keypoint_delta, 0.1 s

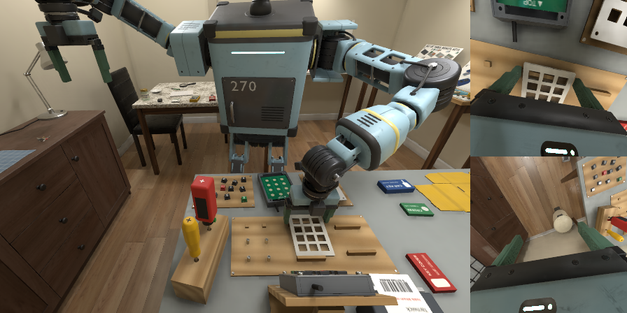R -384 108 568, 0 100 0, 99 0 -17, 110. L 190 481 421, 1 99 15, 100 -1 0, 103. Base. Camera 510, -1 53 85, 100 3 0

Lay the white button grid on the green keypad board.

R500500500 L500500500487500501513500501
